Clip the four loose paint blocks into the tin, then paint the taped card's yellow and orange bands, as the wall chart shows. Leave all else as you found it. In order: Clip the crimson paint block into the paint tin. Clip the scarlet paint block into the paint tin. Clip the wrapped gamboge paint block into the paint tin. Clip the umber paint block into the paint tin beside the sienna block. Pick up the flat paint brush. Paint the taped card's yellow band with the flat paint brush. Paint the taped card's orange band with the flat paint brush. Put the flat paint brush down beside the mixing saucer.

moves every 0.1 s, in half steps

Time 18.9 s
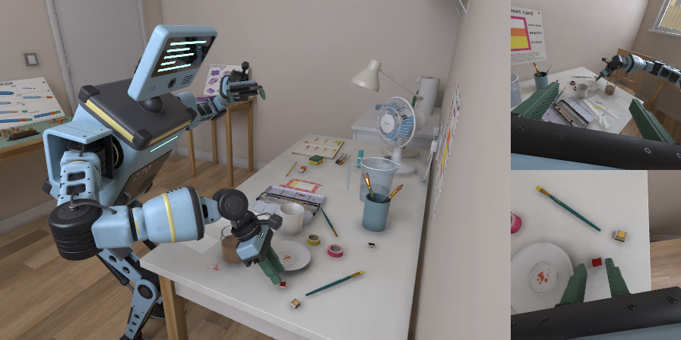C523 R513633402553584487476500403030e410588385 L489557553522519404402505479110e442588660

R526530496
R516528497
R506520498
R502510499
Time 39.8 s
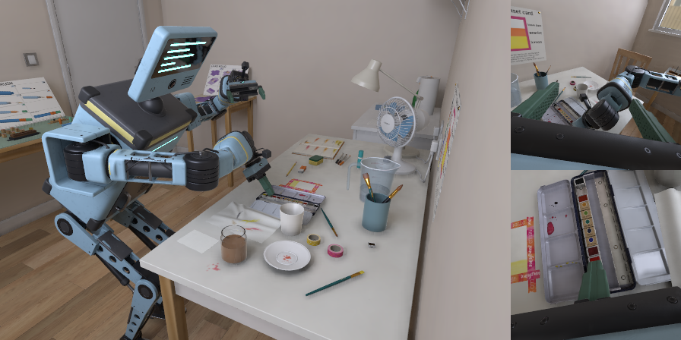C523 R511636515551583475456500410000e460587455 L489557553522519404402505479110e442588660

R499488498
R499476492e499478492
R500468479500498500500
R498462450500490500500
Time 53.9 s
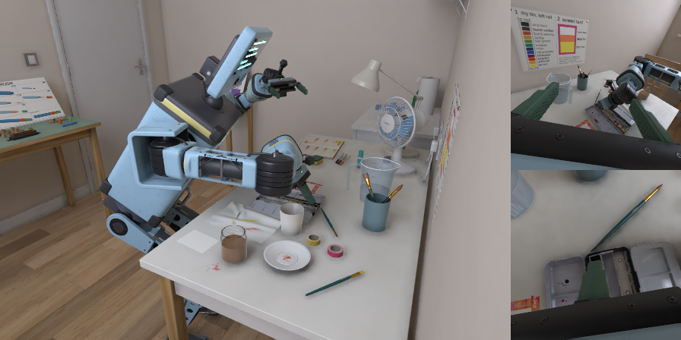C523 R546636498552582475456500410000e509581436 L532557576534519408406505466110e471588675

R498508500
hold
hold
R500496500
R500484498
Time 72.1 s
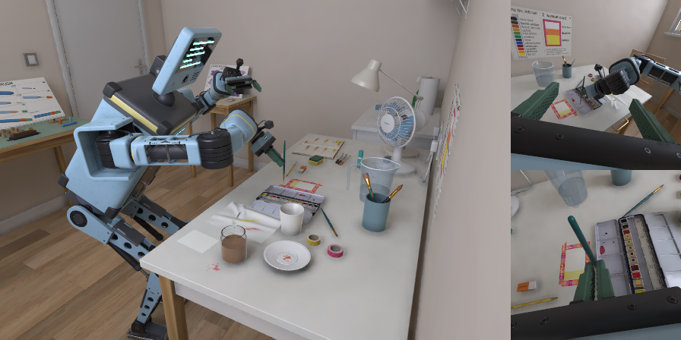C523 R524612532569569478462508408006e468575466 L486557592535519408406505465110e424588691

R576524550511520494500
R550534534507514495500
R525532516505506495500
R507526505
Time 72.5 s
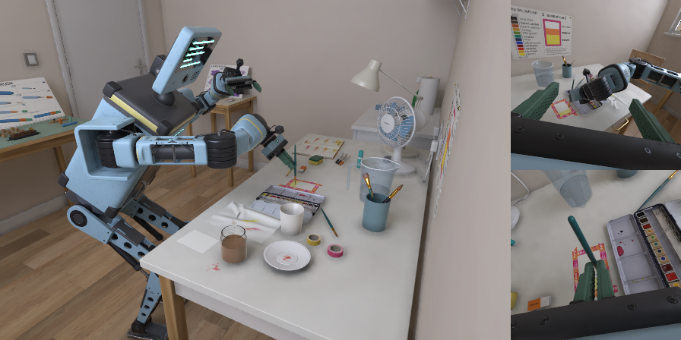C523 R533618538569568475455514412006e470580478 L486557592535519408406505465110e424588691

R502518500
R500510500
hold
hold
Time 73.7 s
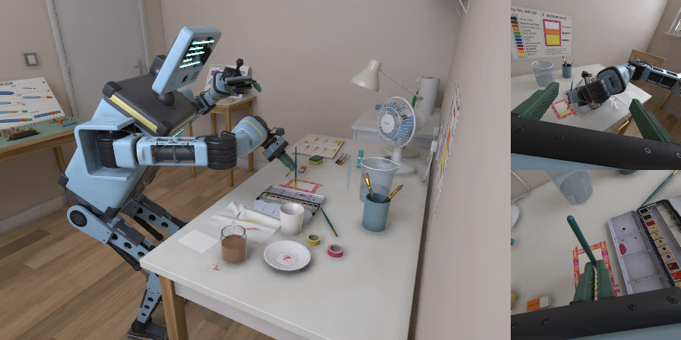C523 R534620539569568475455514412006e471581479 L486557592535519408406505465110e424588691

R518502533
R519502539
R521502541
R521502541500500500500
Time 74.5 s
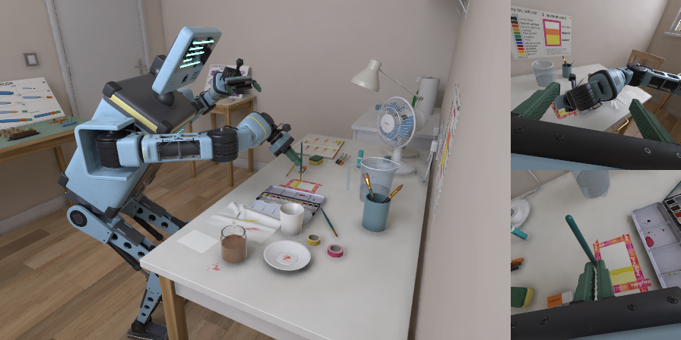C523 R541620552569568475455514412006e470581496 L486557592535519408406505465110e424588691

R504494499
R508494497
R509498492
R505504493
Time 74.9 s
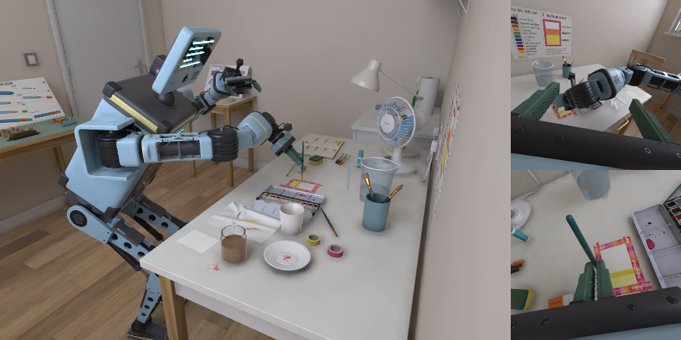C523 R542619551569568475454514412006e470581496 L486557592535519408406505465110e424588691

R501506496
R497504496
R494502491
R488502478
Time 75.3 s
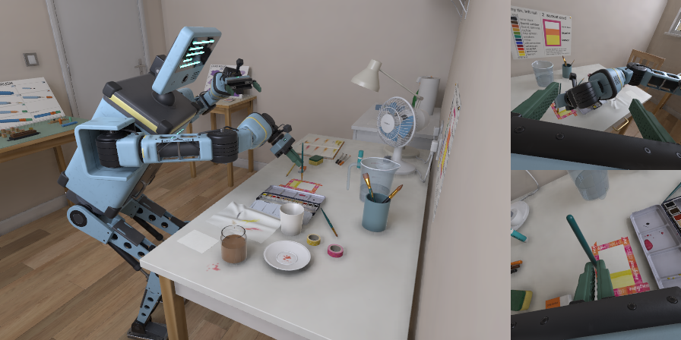C523 R541620550569568475455514412006e470582494 L486557592535519408406505465110e424588691

R484502466
R481500461
R479500459
R479500459
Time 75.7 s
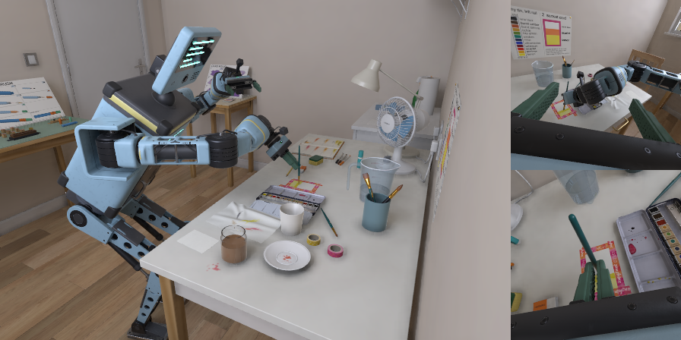C523 R537620541569568475455514412006e471582484 L486557592535519408406505465110e424588691

R481500463e499492462
R488502476
R496500489
hold
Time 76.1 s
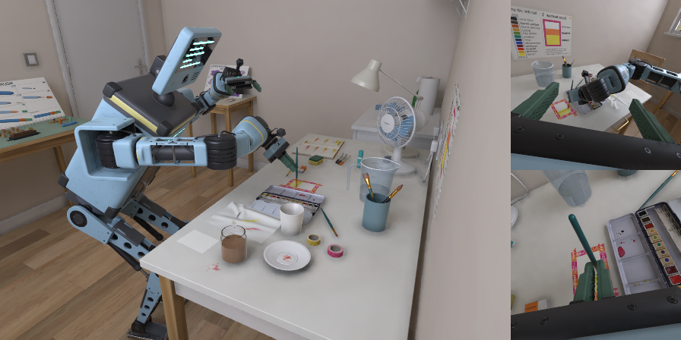C523 R535620537569568475455514412006e471581478 L486557592535519408406505465110e424588691

hold
hold
R498484500
R497466494
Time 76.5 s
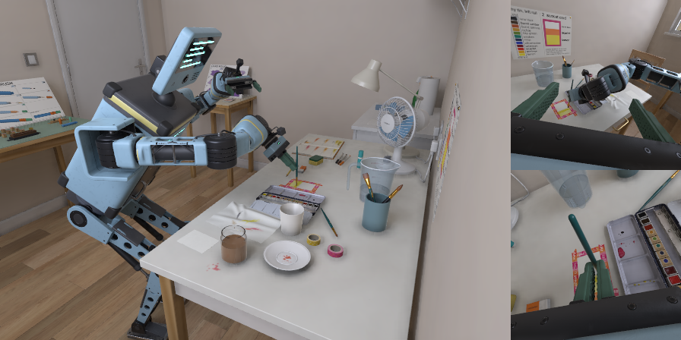C523 R535618537569568475455514412006e470580478 L486557592535519408406505465110e424588691

R487442470
R474426444500496502500
R461426417499490504500
R454438400499486504500
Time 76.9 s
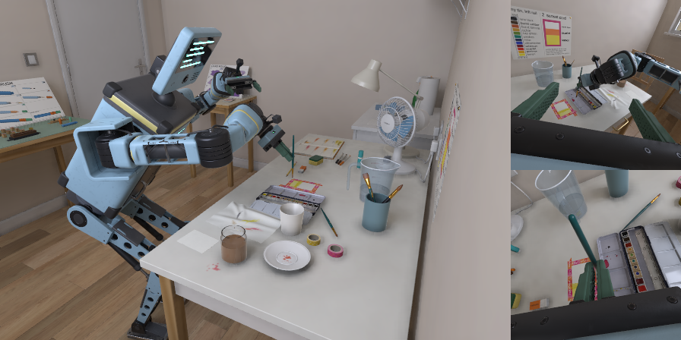C523 R528603523569569478459513410006e468573465 L486557592535519408406505465110e424589691

R451452391499484506500e450472375
R448462387497482509500
R446468386497480509500
R445476384497478507500
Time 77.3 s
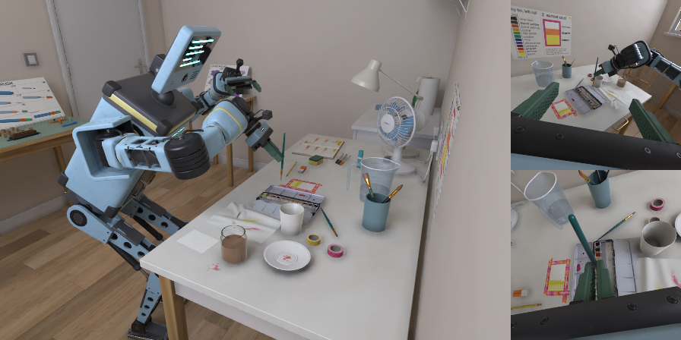C523 R517595499568572487471510405006e455569438 L486557592535519408406505465110e424589691

R447480383495476507500
R447484383495476509500
R446488386497476509500e383510409
R446492386497476509500e375510420
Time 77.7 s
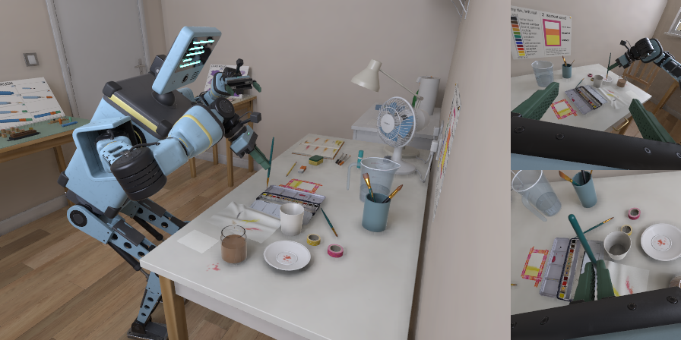C523 R505592474566575497489506401006e432571416 L486557592535519408406505465110e424589691

R446496386495476507500e371516433
R446498386495476507500
R444506388495476507500
R444512390495474507500
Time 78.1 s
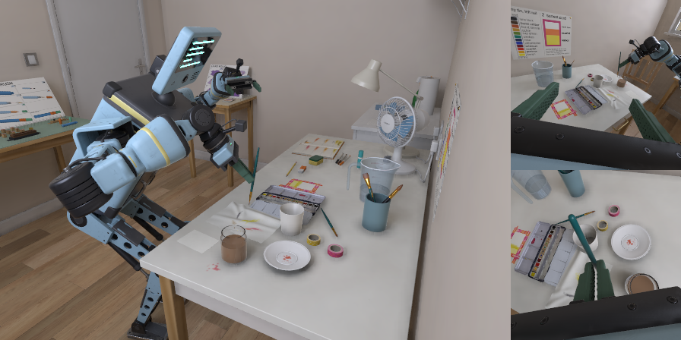C523 R493592450562578506507503400006e404575404 L486557592535519408406505465110e424589691

R447524391495474507500
R450538399495476507500
R466568431497484505500
R482590465498492502500
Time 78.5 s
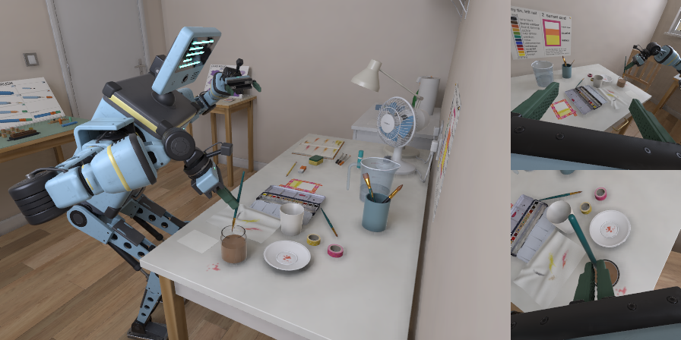C523 R485601432558581513520501402006e383579402 L486557592535519408406505465110e424589691

R494578489
R498548498
R500508500
R500474500
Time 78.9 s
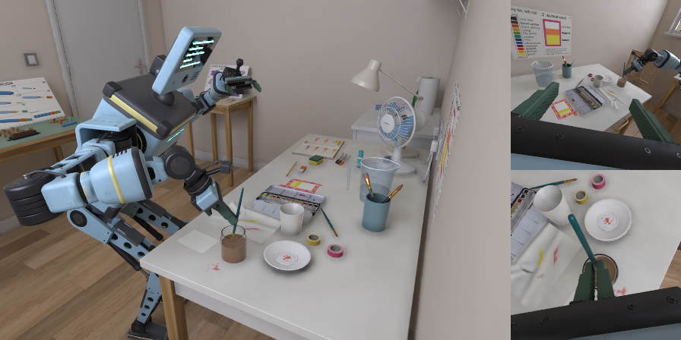C523 R484612431557581513521500402006e380580402 L486557592535519408406505465110e424588691

R503436504
R505414515
R513420553500504500500
R524442589499508496500e575486499
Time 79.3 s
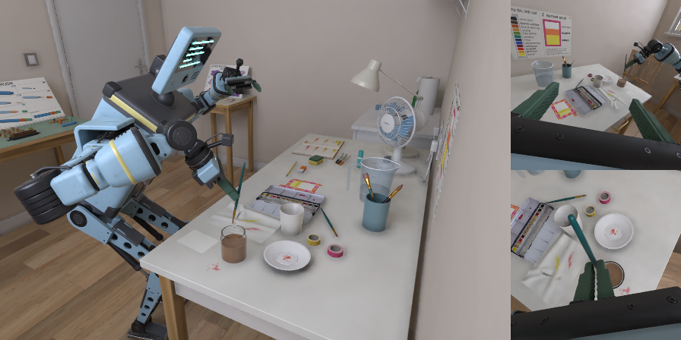C523 R486595438558581512519501402006e386579402 L486557592535519408406505465110e424588691

R530466613499512494500e586480505 Le500498500
R529482619501516494500
R527494621501518492500
R527502621501518492500
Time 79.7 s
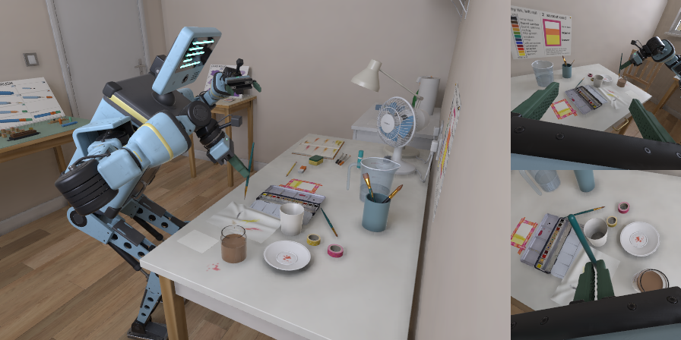C523 R492592464563577505508500400006e407574405 L486557592535519408406505465110e424588691

R527510621501518492500e624478546
R527514621501520492500e629474563
R527520621500520490500e629478579
R527528621500520490500
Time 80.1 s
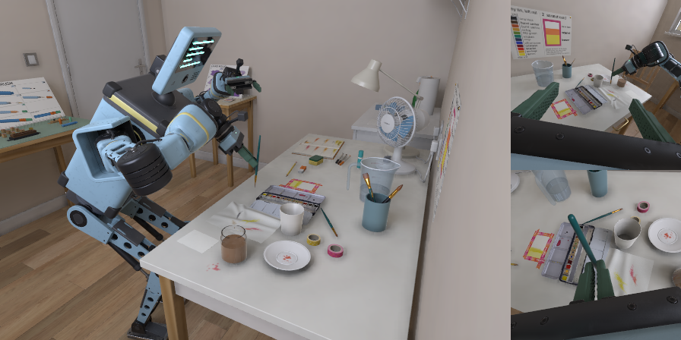C523 R498595490568573495493500400006e435570418 L486557592535519408406505465110e424588691

R524536618501520492500
R524546614501518492500
R522560602499516492500e584514613
R517570586499514494500
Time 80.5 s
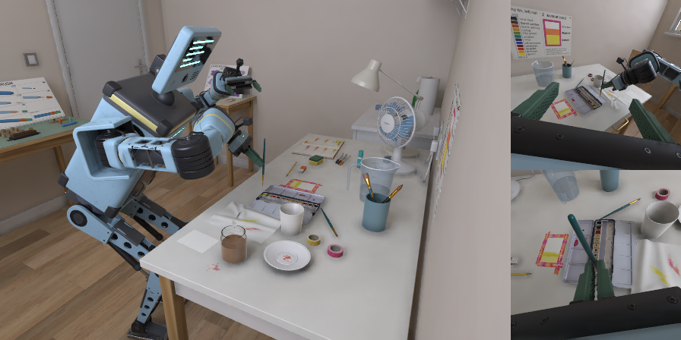C523 R503606514571569485480500402006e458571442 L486557592535519408406505465110e424588691

R510564557499508496500
R505556528502504498500
R501536506
R500524500500500500500
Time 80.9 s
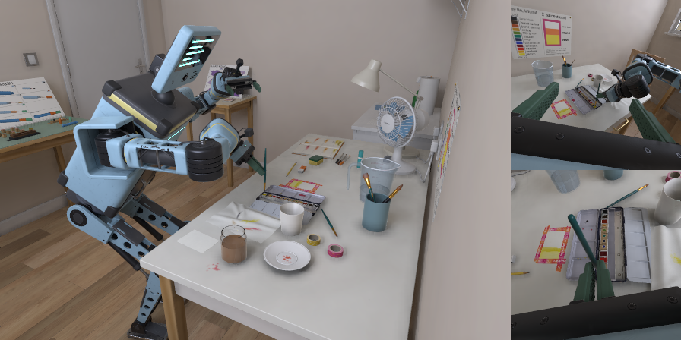C523 R504616519571568483477501403006e463577451 L486557592535519408406505465110e424588691

R499512494
R499504492
R500502502
R502502514
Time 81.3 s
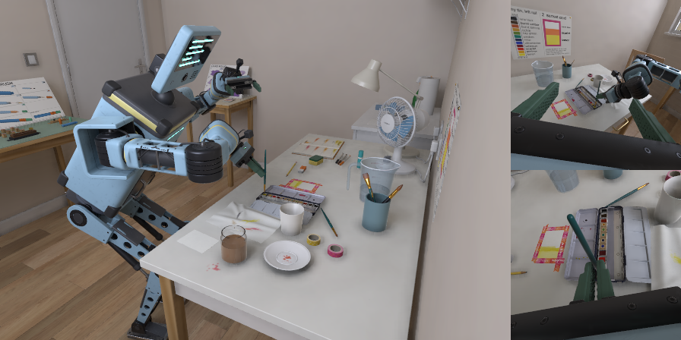C523 R504617519571568483477500403006e463578451 L486557592535519408406505465110e424588691

R501502504
R498502490
R499502494
R502502510
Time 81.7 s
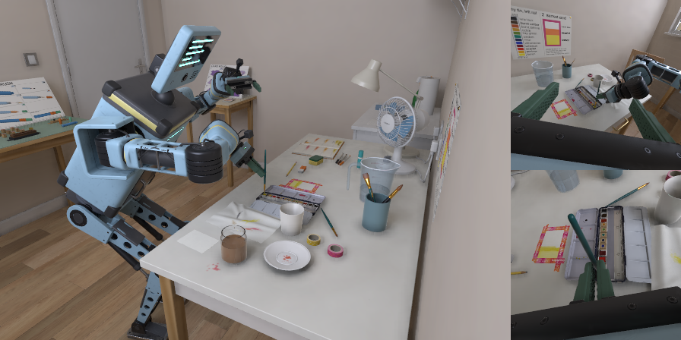C523 R504617519571568483477500403006e463579451 L486557592535519408406505465110e424588691

R501502504
R498502490
R499502494e499494494
R502502510
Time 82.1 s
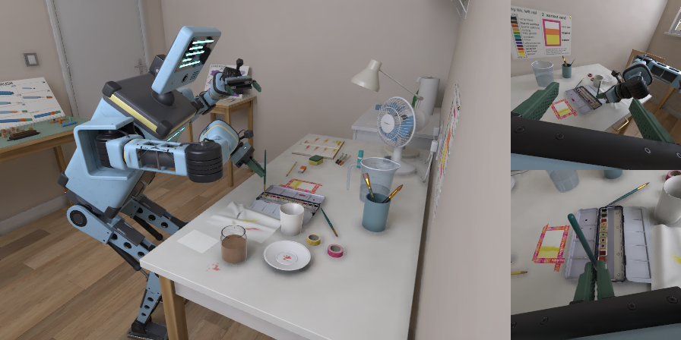C523 R504617519571568483477501403006e463578451 L486557592535519408406505465110e424588691

R501502504
R498502490
R499502496
R502502510
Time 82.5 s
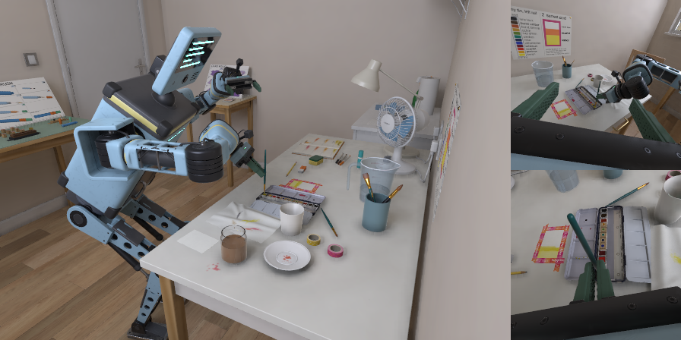C523 R504617519571568483477500403006e463578451 L486557592535519408406505465110e424588691

R501502504
R498502490
R499502496
R502502510
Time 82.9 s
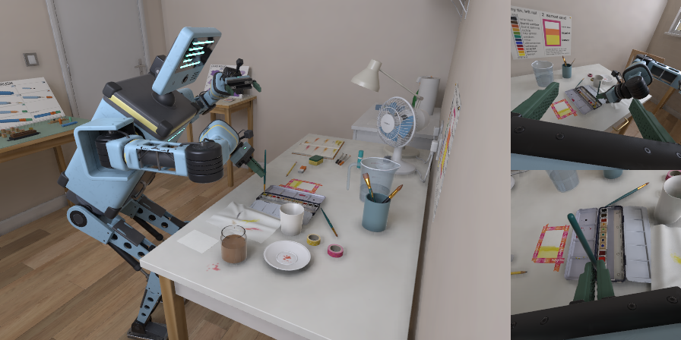C523 R504617519571568483477500403006e463578451 L486557592535519408406505465110e424588691

R501502504
R499502492
R499502496
R502502510
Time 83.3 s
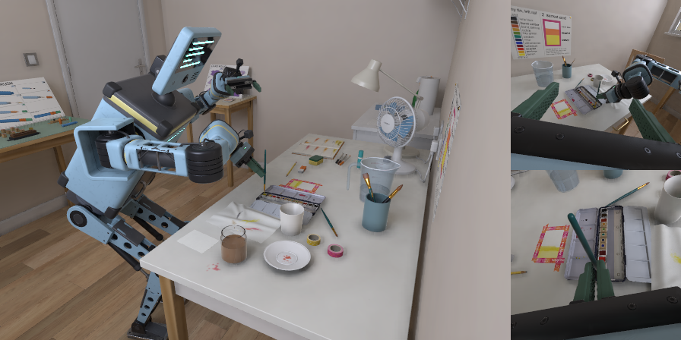C523 R504618519571568483477500403006e463578451 L486557592535519408406505465110e424588691

R502502510
R500502500
R501502494
hold
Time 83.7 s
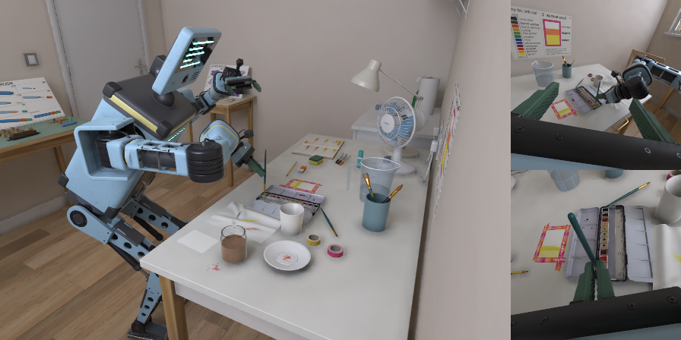C523 R504618519571568483477501403006e464579451 L486557592535519408406505465110e424588691

R500502498
hold
R502500500
R505488503
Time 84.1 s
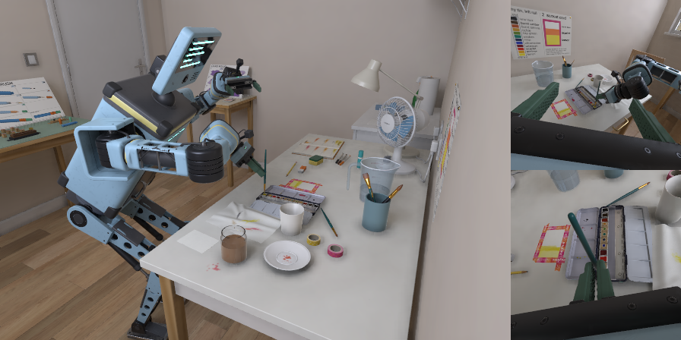C523 R504618519571568483477500403006e463579451 L486557592535519408406505465110e424588691

R514476512
R540472532502504498500e512478536
R566480552506510497500
R580488563508514497500
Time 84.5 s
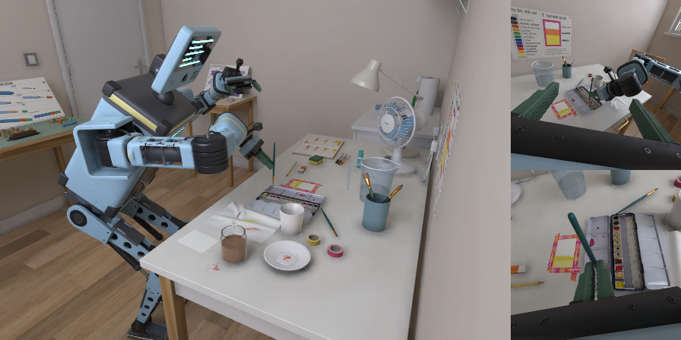C523 R514613527571568481472503404006e466575459 L486557592535519408406505465110e424588691

R585496567507514495500
R585498569507514493500
R583504567509516494500
R581512567509516494500
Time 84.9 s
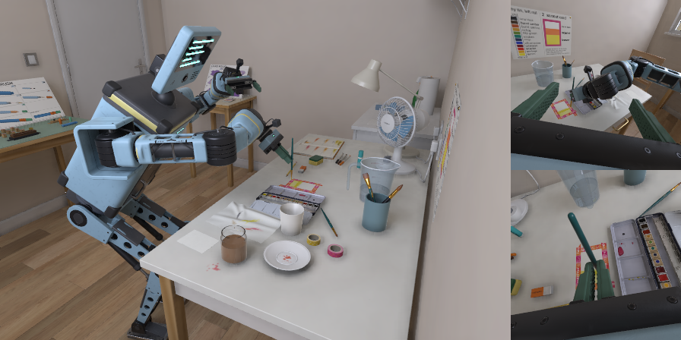C523 R532613541570567476461509409006e470577478 L486557592535519408406505465110e424588691

R576518562509514492500
R557526547505512493500
R535532528503508495500
R517528513
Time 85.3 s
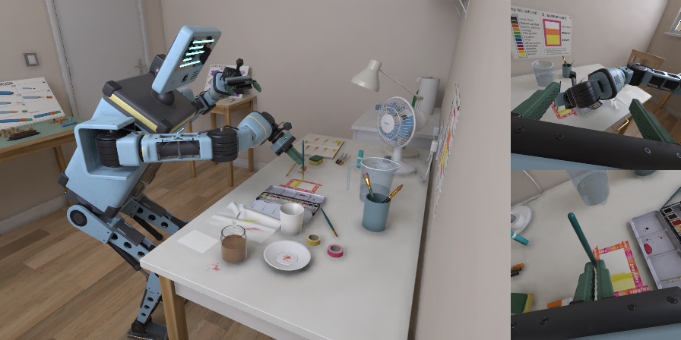C523 R542618550570566473454513412006e470581495 L486557592535519408406505465110e424588691

R505518503
R497510496
R496504490
R490502479
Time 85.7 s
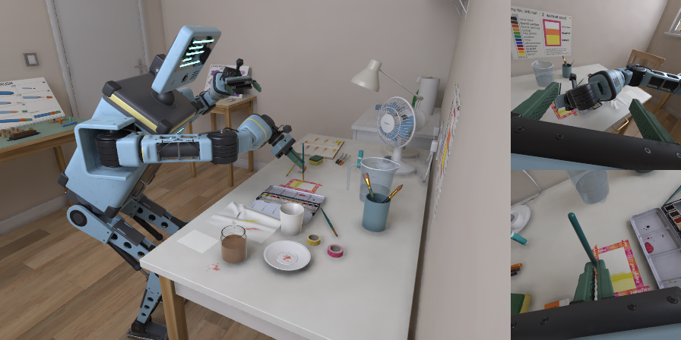C523 R542620549571565474454514412006e470583494 L486557592535519408406505465110e424588691

R482502467
R479502459
R481502459500500502500
R481500461
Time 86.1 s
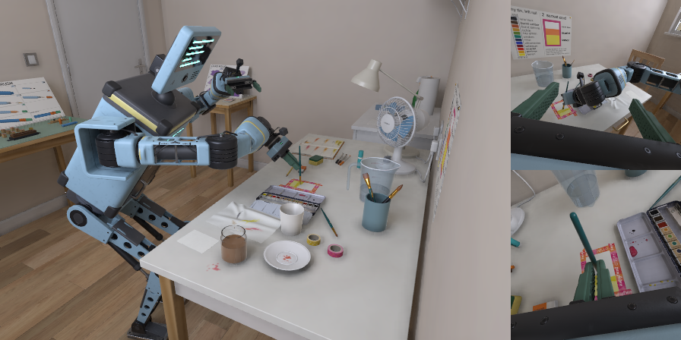C523 R538620541571565474455515412006e471583484 L486557592535519408406505465110e424588691

R481500463e499492458
R487502474
R494500489
R497498496
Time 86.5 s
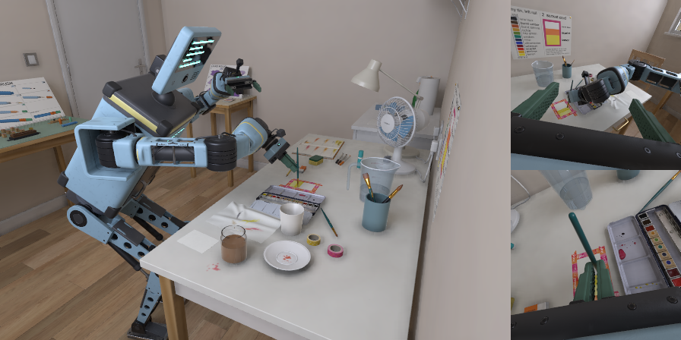C523 R535620536571566474455514412006e470582478 L486557592535519408406505465110e424588691

R500494498
R498494502
R495498505
R497504505
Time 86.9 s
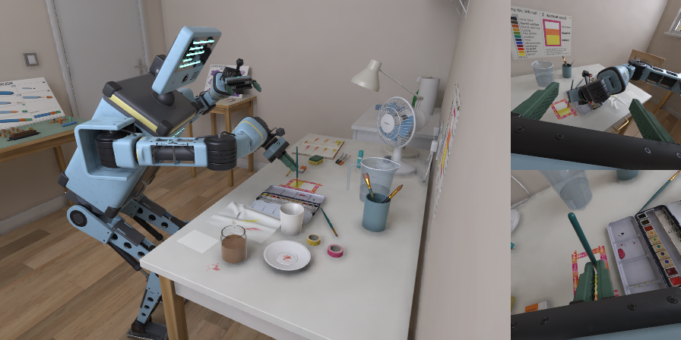C523 R535620537571566474454514412006e470581478 L486557592535519408406505465110e424588691

R499506504
R503504506
R506502511
R513502526
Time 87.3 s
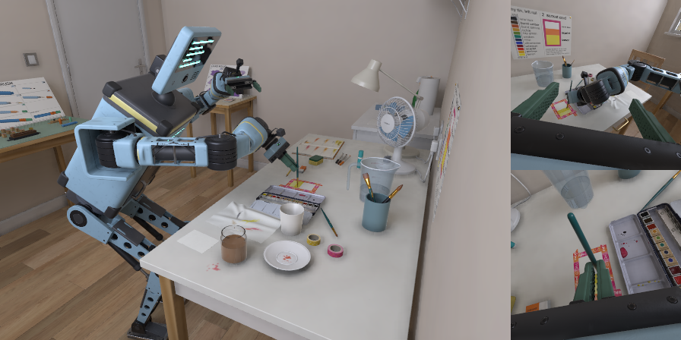C523 R536620539571566474454514412006e471582480 L486557592535519408406505465110e424588691

R519502539
R516502532
R507502515
R503502504
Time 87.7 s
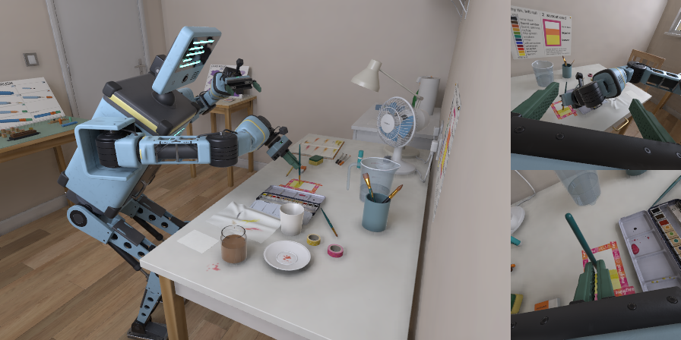C523 R538620544571566474454514412006e471582487 L486557592535519408406505465110e424588691

hold
hold
R500486500
R499468494
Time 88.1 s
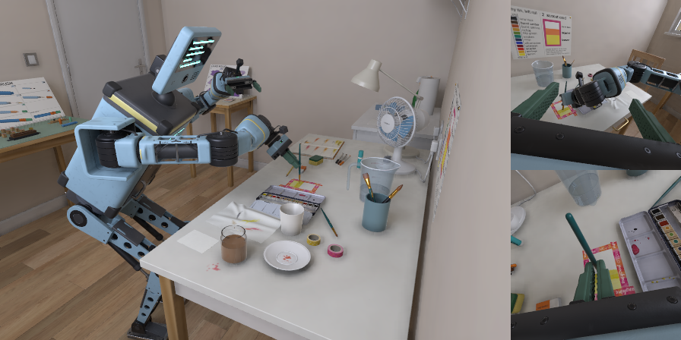C523 R538618544571566474455514412006e471582487 L486557592535519408406505465110e424588691

R489444473
R475428449500498500500
R462430421498492502500
R457440402499488504500
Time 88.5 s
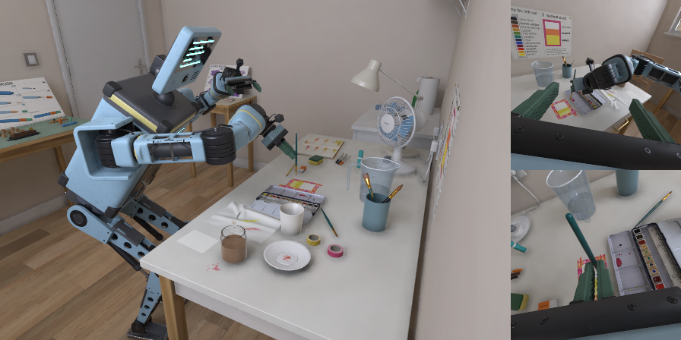C523 R532604531571566477458513410006e470575474 L486557592535519408406505465110e424588691

R453452392499486506500e469474378
R449462391497484509500e456478374
R448468389497482509500e444482376
R448474387497482509500
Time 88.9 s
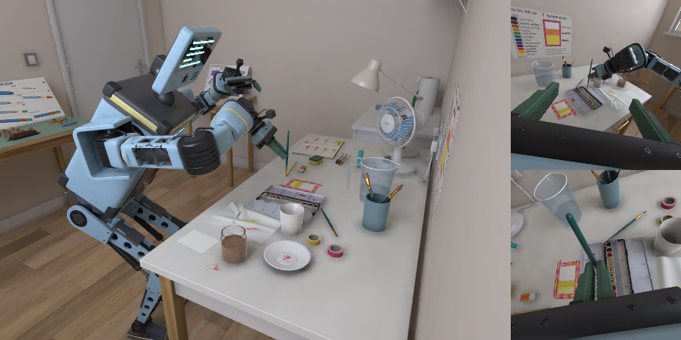C523 R523597511570569484468511406006e461570447 L486557592535519408406505465110e424589691

R448478387497480507500
R448482387497480507500
R448486387497480509500
R446490388495478509500e391506407
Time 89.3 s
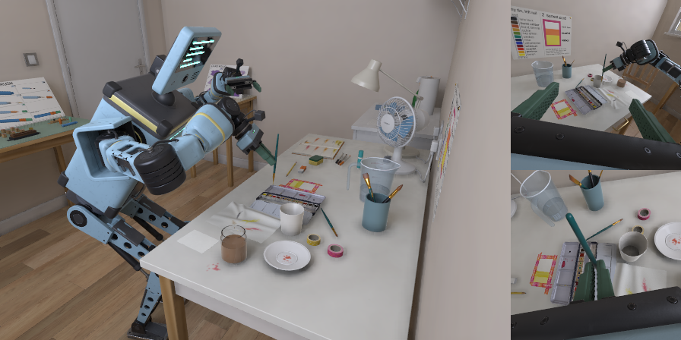C523 R510593484568573494484507402006e442572423 L486557592535519408406505465110e424589691

R446492389495478509500e380508413
R446494389497478509500e378514430
R448500389497478509500e376518442
R448504389495478507500e374518453
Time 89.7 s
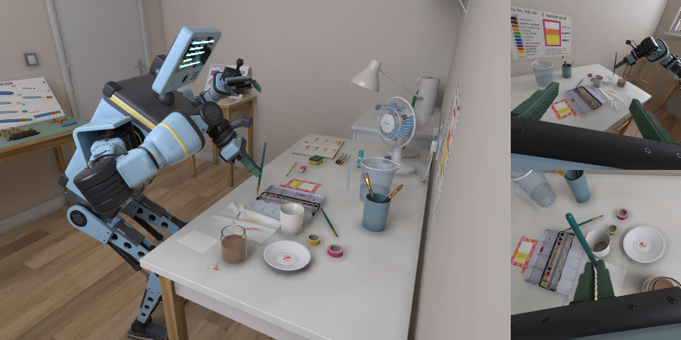C523 R499592460564577503500504400006e416574407 L486557592535519408406505465110e424589691

R447508391495476507500
R447512393495476507500
R447526395495478507500
R451542405497478507500
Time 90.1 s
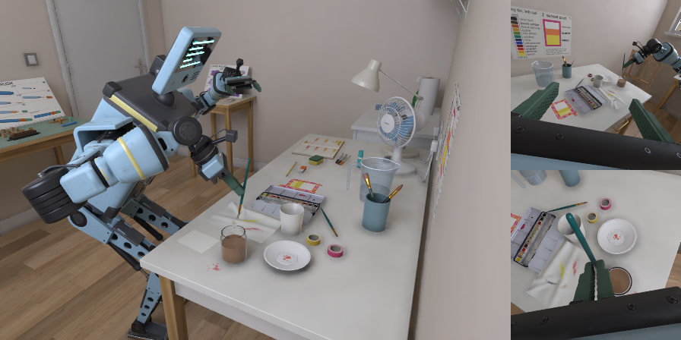C523 R487596437560580511517501401006e391578402 L486557592535519408406505465110e424588691

R467568437497486505500
R485586470498494502500
R497576492
R500546498
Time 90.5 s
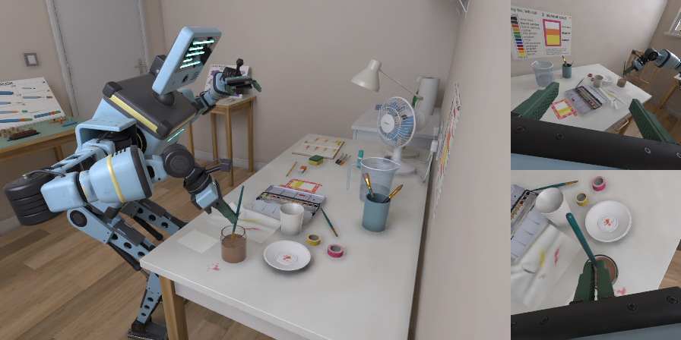C523 R484612431558581513522501402006e379580402 L486557592535519408406505465110e424588691

R500504500
R500468502
R504430511
R510410525
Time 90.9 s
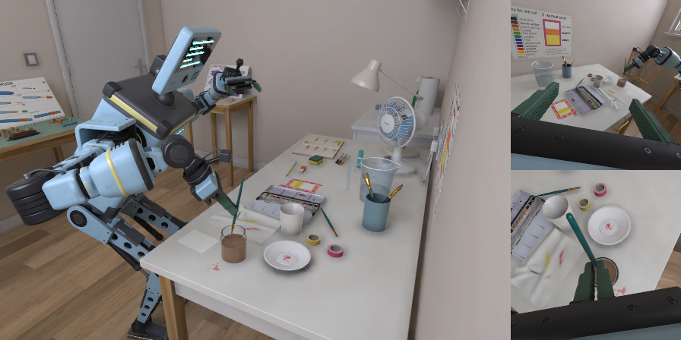C523 R484605432558581513521501402006e381579402 L486557592535519408406505465110e424588691

R525424563500506498500
R538454601499512494500e590486503 Le500498500
R543482622501516492500e603482509
R544496624501518492500e613482519
